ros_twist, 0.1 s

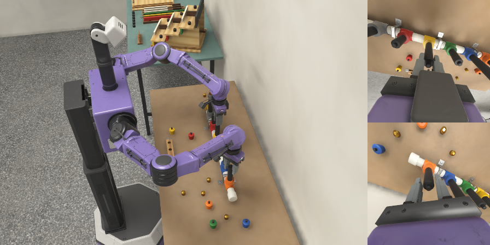R 492 -383 961, 0 1 -100, -50 86 0, 35. L 528 -101 986, -1 0 -100, -5 -100 0, 24. Base. Camera 94 -1251 2146, 16 71 -69, 97 -26 -4

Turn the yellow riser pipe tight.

right_twist: {linear: {x: 0.000, y: 0.000, z: 0.000}, angular: {x: 0.00, y: 0.00, z: 0.00}}
right_gripper: {position: 0.048}
left_twist: {linear: {x: -0.005, y: 0.004, z: -0.009}, angular: {x: -0.02, y: 0.01, z: -1.85}}
left_gripper: {position: 0.000}
cmd_vel: {linear: {x: 0.000, y: 0.000}, angular: {z: 0.00}}
